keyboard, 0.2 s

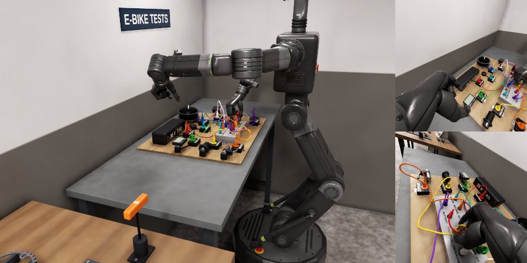R 194 512 1535, 10 97 -22, -91 0 -42, 11, tips 15 28 125, 15 65 125, 6 43 75, -9 41 66, -22 39 60. L -107 308 1218, 45 82 36, 63 0 -78, 26, tips 15 -18 124, 15 -75 125, 6 -43 75, -10 -40 66, -21 -39 60. Base. Camera 1421, -1 35 94, 100 2 0

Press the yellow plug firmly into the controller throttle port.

R> r16
